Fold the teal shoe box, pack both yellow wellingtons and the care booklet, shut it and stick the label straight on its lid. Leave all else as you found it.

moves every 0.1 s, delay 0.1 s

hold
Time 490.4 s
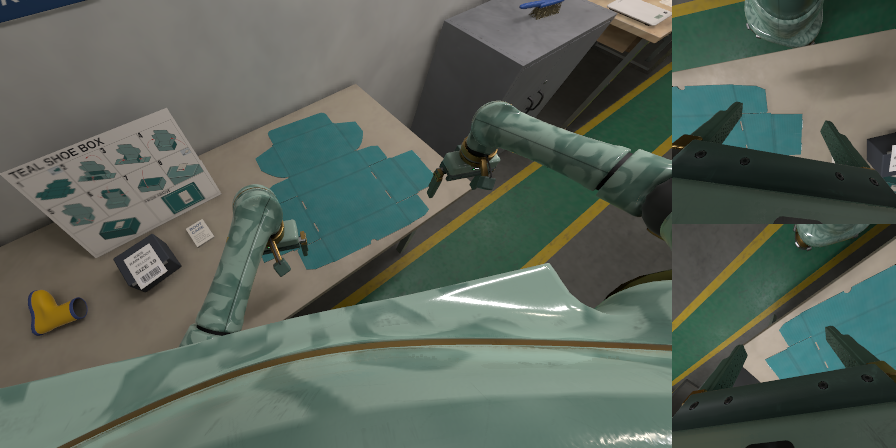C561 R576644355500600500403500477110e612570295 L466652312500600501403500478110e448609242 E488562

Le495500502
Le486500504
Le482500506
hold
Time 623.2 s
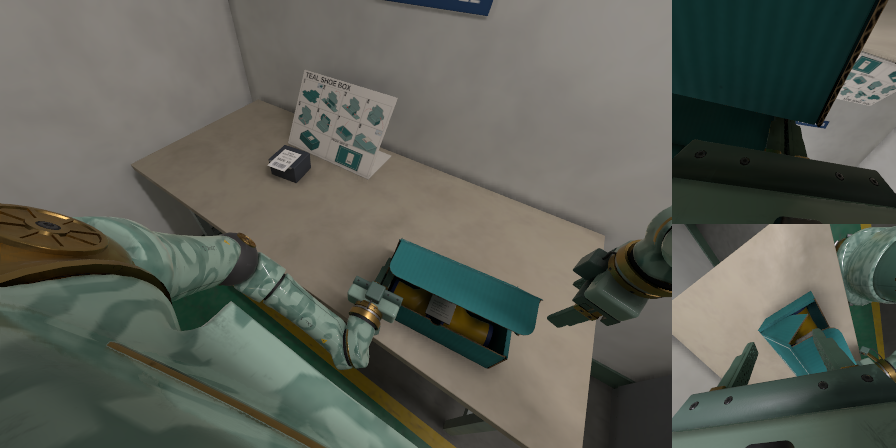C550 R595606301502600509428508431077e619566224 L536635339549491586413502550003e454599316 E535550

R449507527484483509500
R455513523490490507500
R466513517494494505500 L500500499
R479508511497497503500
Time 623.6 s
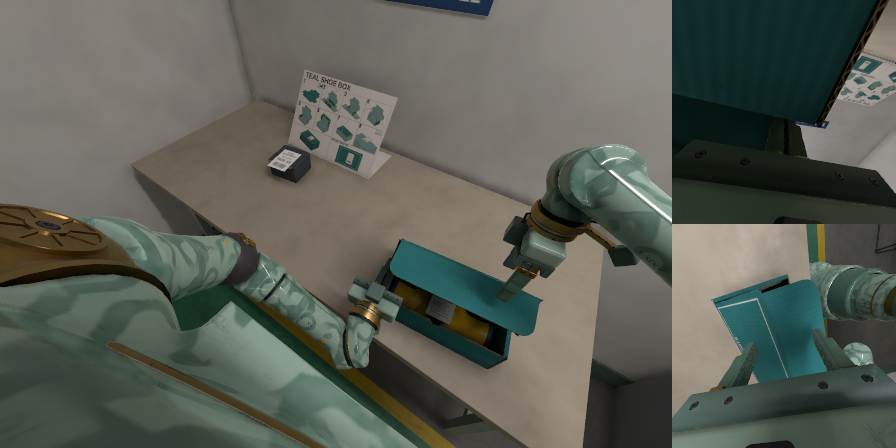C550 R576609312491598484447482417077e605561250 L536635339550490586413502550003e454599316 E535550

R491504504
hold
R500500500
hold
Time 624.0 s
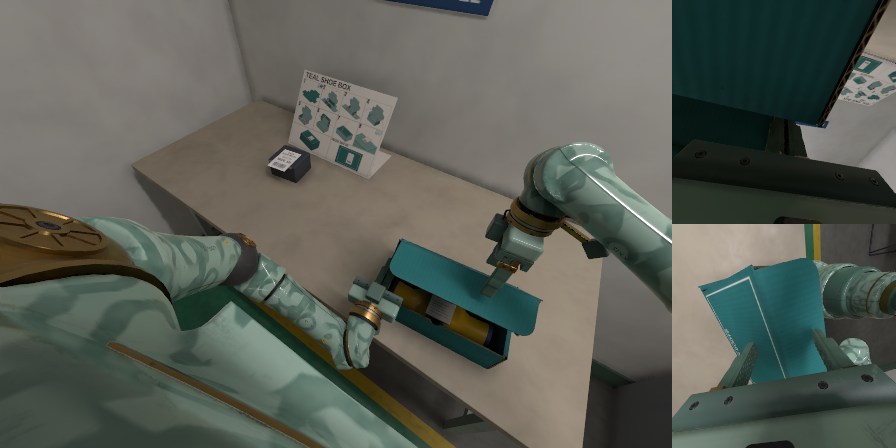C550 R572611314490598483449480417077e600562254 L536635339549490586413503550003e454599315 E535550

hold
R500508501
R501517502500499501496
R502520502499498501500
R502518502500498500493e491514500
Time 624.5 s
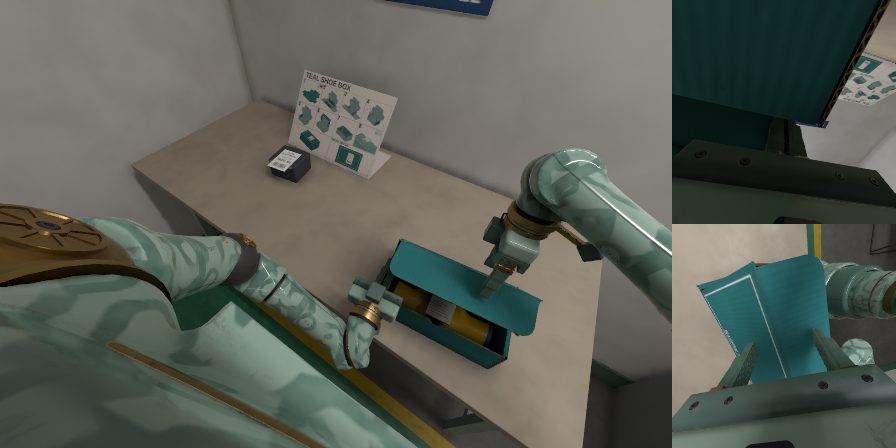C550 R572615314489598482449479416073e599564254 L536635339549490586413502550003e455599315 E535550

R502514502506499496500
R502509502512500492492
R502506502514500491500
R502506503515500491490
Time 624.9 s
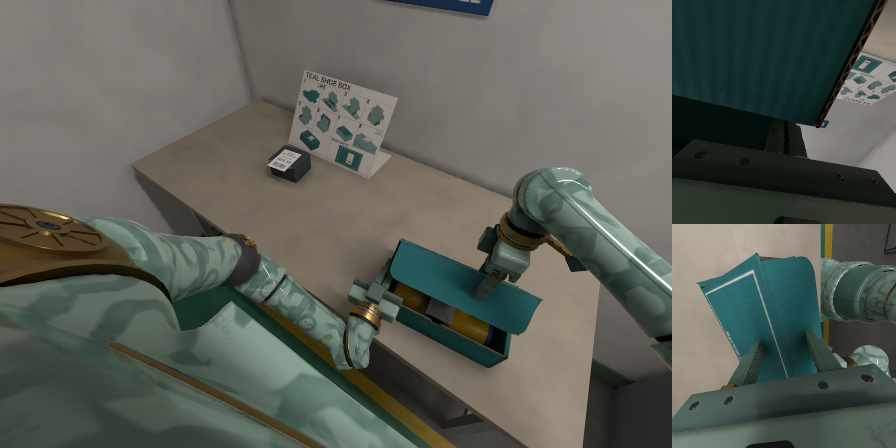C550 R573621315494599490450488414059e598570252 L536635339549490586413502550003e455599315 E535550

R502506503515500491492
R502506502514500492500 L500499500499500499513
R501505501509500495500
hold
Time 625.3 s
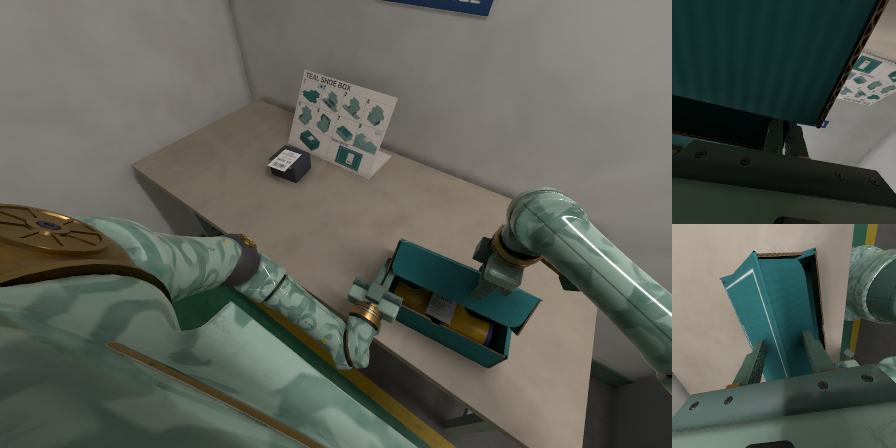C550 R574622317506599511450512414051e601575245 L536635339549490587413503550016e455599315 E535550

R501501501
L498500498
L491501484
L483503469e482513482
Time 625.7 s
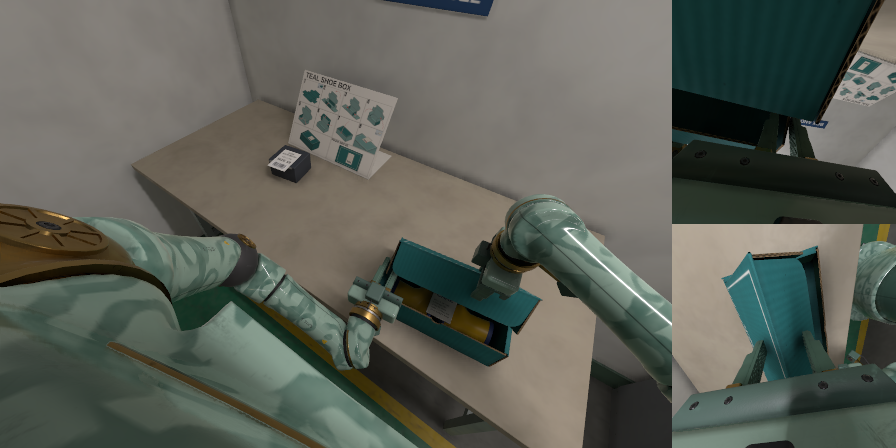C550 R574623317507599513450515415051e601576244 L536635339549490586413504550016e454599315 E535550

L479504464e480513479
R500502500502501498495 L481503470e484509485
R499510497510501493500 L484501484500504500500
R497518492519500488496 L484500498500507500500
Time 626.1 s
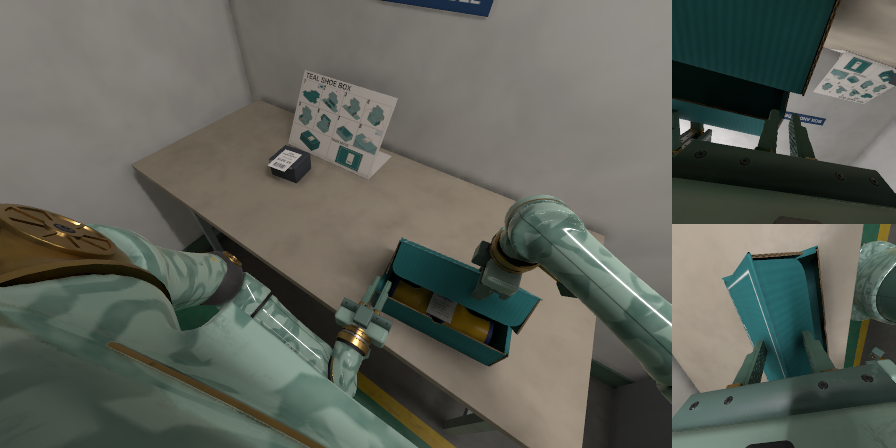C550 R574623317509599514450517415048e601576244 L528637326549491586413504550016e448604308 E535550

R495524490523500486500 L479496511500505500500
R493527489523500487500 L474492518
R494526490520500489500 L471490521e475482516
R494523490514500492500 L470489522
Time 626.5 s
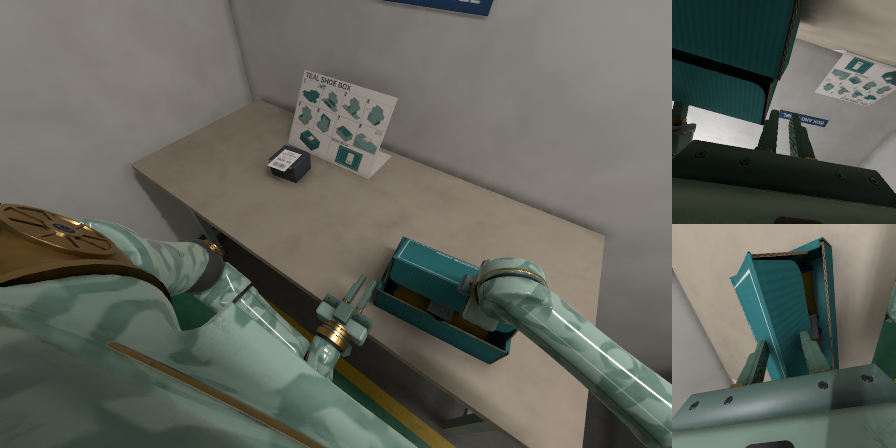C550 R572632313526587543456550425045e602587232 L519635329555491583417504556016e438599314 E535550

R494517490500500500500 L471489522e471482509
R494511489486500508512 L472490520501500501500e471483505
R494507489479500513500 L480494513504499509500e482486505
R494508490477500514511 L489499507506497520505e493489507
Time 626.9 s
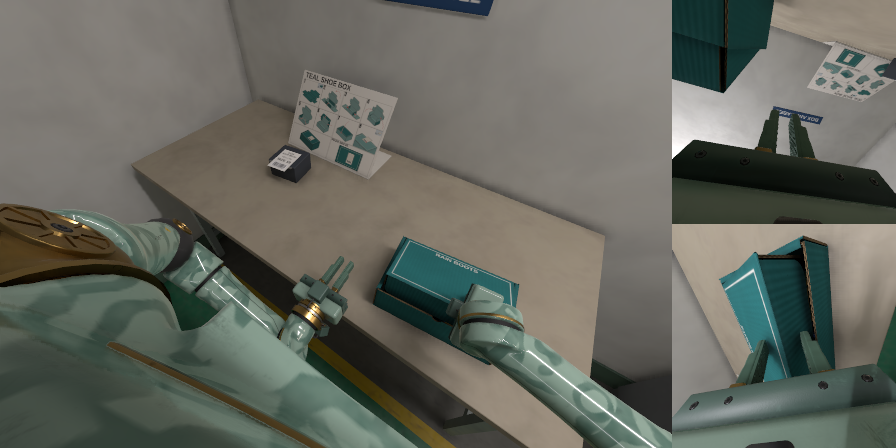C550 R569639309527585545457552426056e600590228 L507631338555491583417503556016e426590318 E535550

R494514490477500514500 L493502505509495531500e498491508
R495519492481500512504 L492502506512494538505e500492508
R496521494487500508500 L490502506513494542500e502493508
R498518497493500504500 L491501505513494543504e504495506
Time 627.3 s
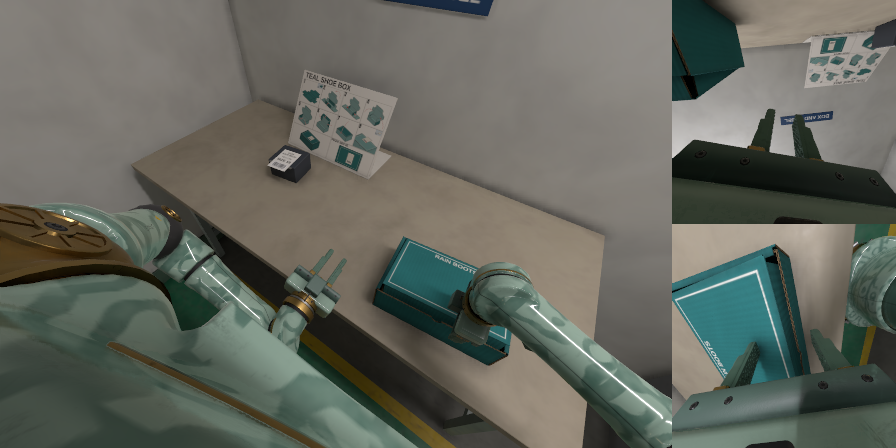C550 R567645305509598516450518415072e599588234 L502631340551503586421462548026e423586321 E535550

R499510498 L491502505513494543500e506499504
R500500499 L491502505513494542500e508502502
R500479499 L491502506514494543500e510505501
R502461499 L491501506513494540500e510506499
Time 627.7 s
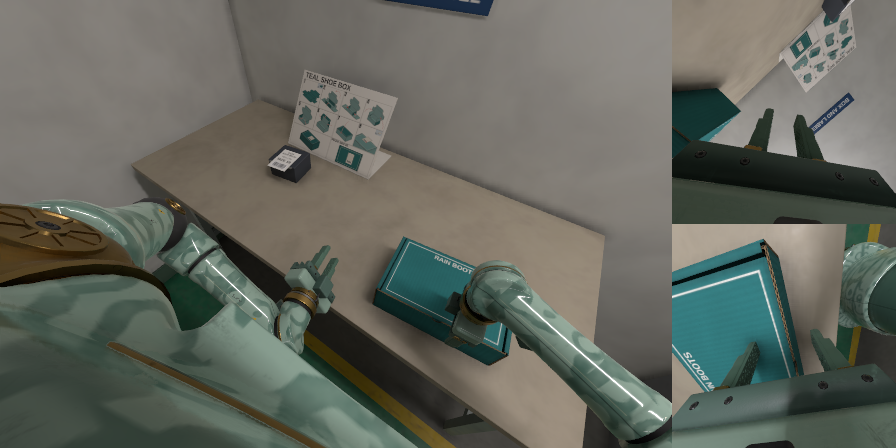C550 R567649304505599510450511414072e597589235 L498632343537514592458414529030e426585324 E535550

R511467493 L490502505509495531500
R522483485499500500500 L491502504506497520500
R534490476 L495501503503499509500
R542489471
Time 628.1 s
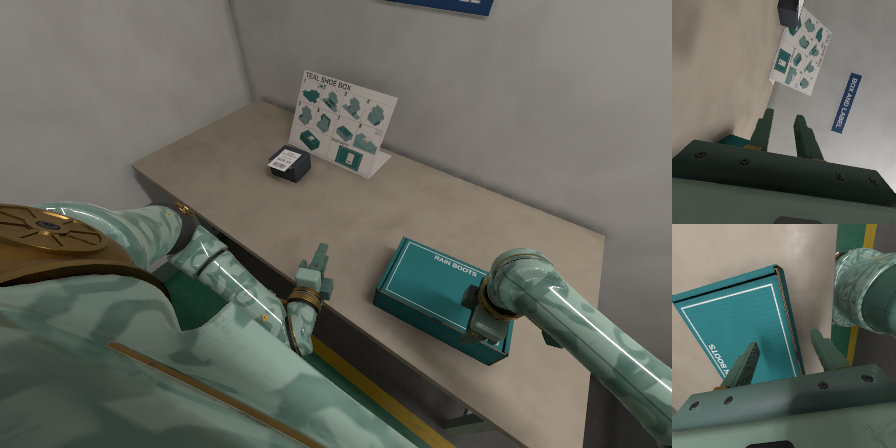C550 R571638301505599509450511414072e604584233 L494633345523514596501401515030e428587323 E535550

R537491473
R525493481
R511496491
R504499498
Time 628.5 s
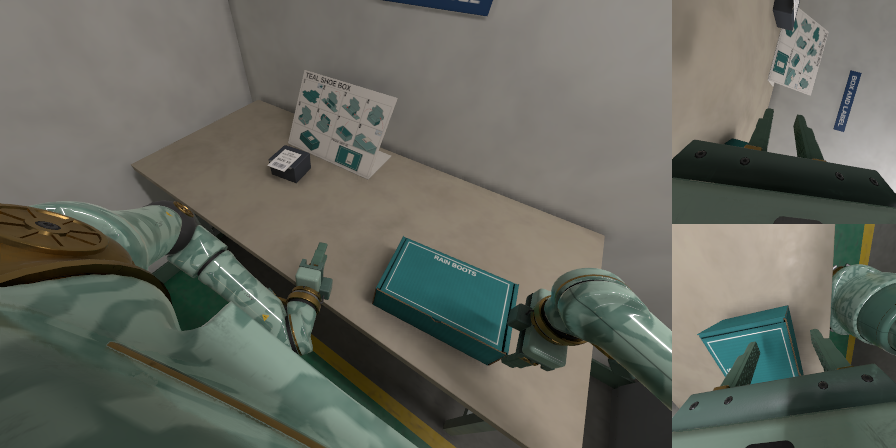C550 R586634291505599509450510414072e613579220 L494633346522514596503401514030e428587323 E535550

R501500500
hold
hold
B503505494
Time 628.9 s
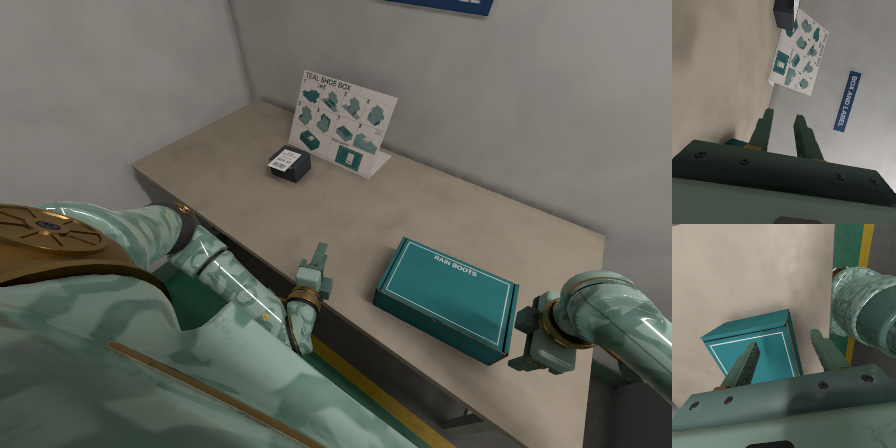C550 R587634290505599509450510414072e614579219 L494633346522514596503401514030e428587323 E535550

B509515484
B516525473
B522533464
B526539458
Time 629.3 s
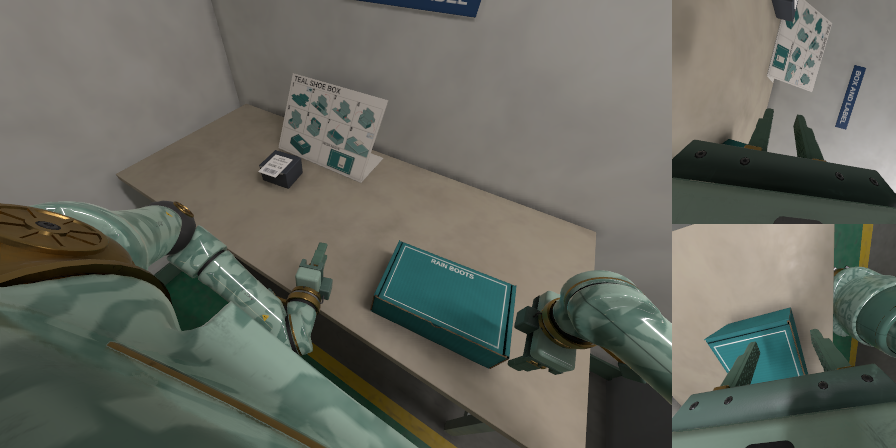C550 R587634290505599509450510414072e615579219 L494633346522514596503401514030e428587321 E535550

B528542454
B528541454
B526538458
B522533464
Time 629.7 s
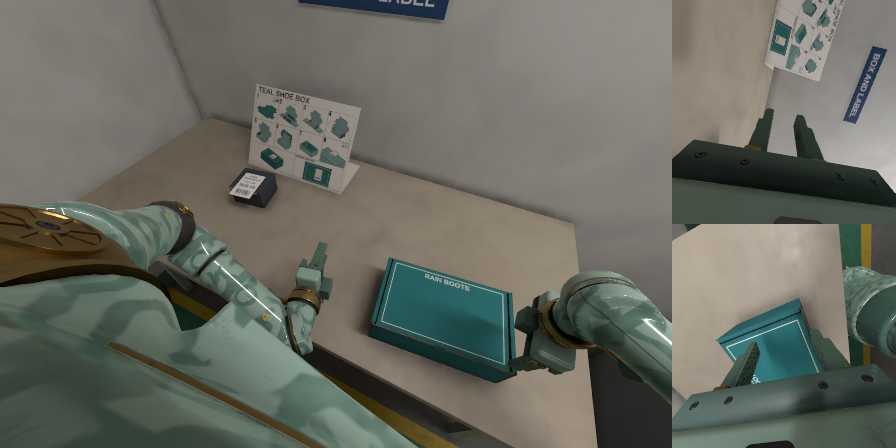C550 R587634290505599509450510414072e615579218 L494633346522514596503401514030e428587319 E535550

B516525472
B510515483
hold
hold
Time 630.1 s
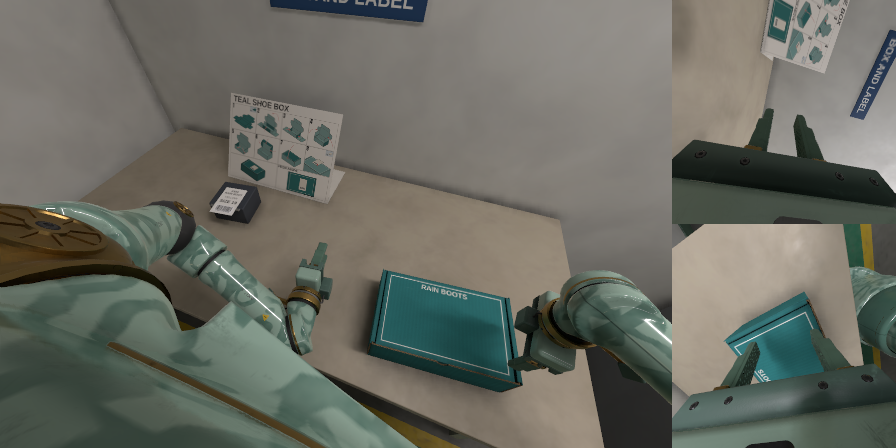C550 R587634290505599509450510414072e614579218 L494633346522514596503401514030e429586322 E535550

hold
hold
hold
hold
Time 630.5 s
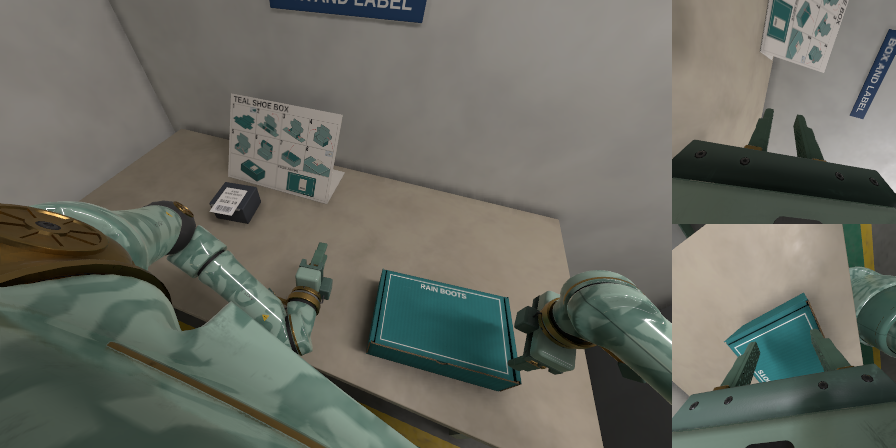C550 R587634290505599509450510414072e614579219 L494633346522514596503401514030e428587323 E535550

hold
L487502505
L472504512
L457507518
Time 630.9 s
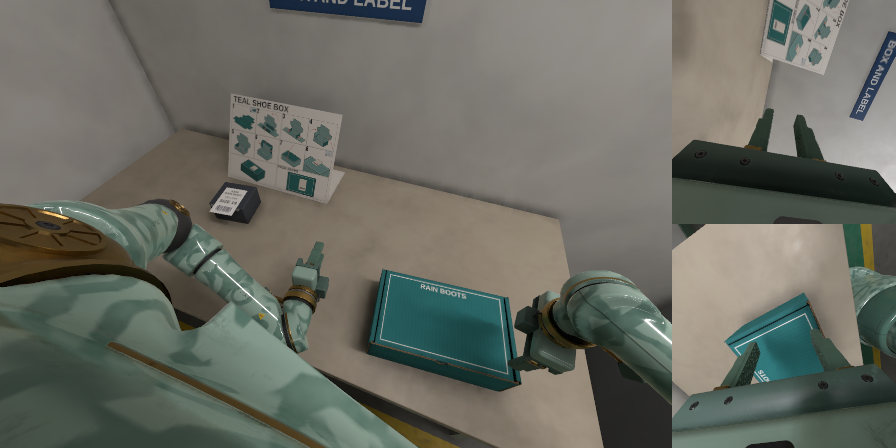C550 R587634290505599509450510414072e613579219 L490634347522514596503401514030e427586323 E535550

L447509521e471475504
L443510523e473474503
L444509524500499500500e475476500
L442509524e476478497
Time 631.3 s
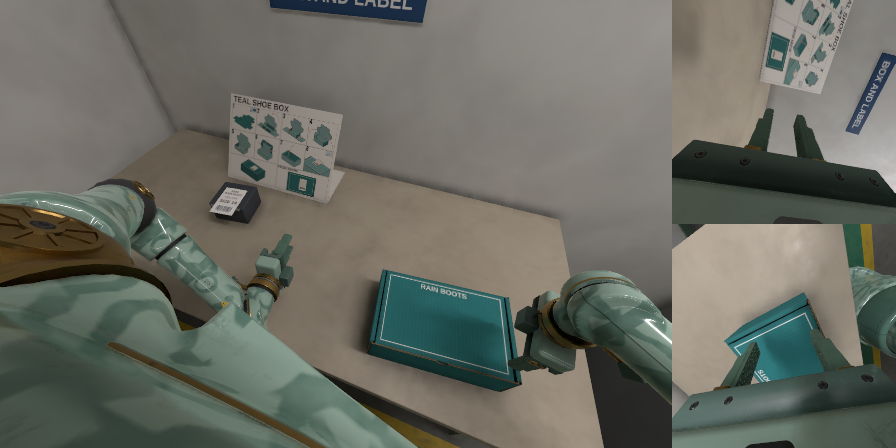C550 R587634290505599509450510414072e614579219 L468638357523514596503401513030e415576325 E535550

L442509523e479481496
L444509523e483485496
L443509524e486488496
L443509524e490492496
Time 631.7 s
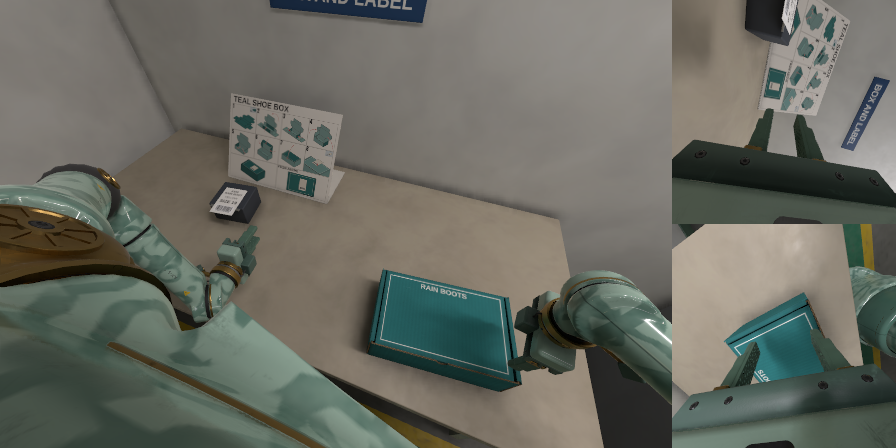C550 R587634290505599509450510414072e614579219 L444642367523514596503401513030e406568323 E535550

L443509524
L444509523
L444509522
L456507517
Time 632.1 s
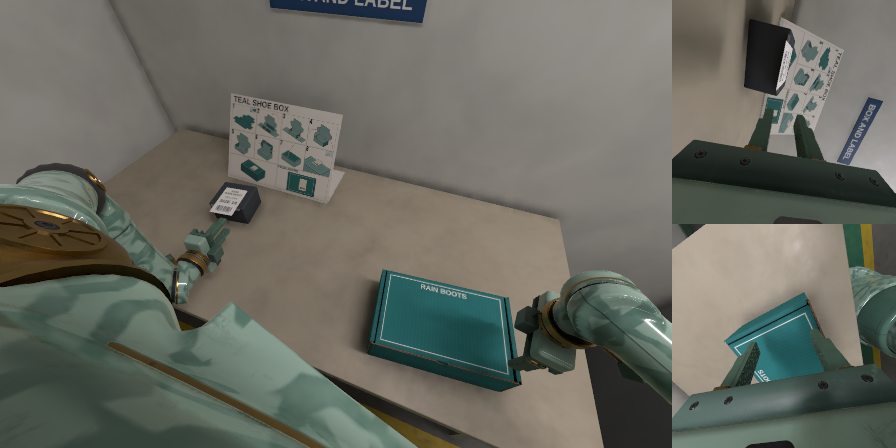C550 R587634290505599509450510414072e614579219 L420646377523514596503401513030e403566321 E535550

L470505512
L486502506
L496501501500499500500
L500500500
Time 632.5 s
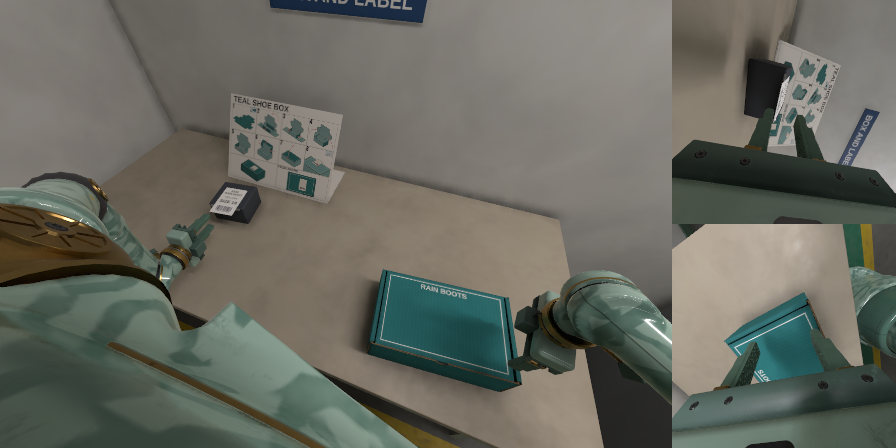C550 R587634290505599509450510414072e614579219 L409648382523514596503401514030e403568319 E535550

hold
hold
hold
L503501511
L506503523
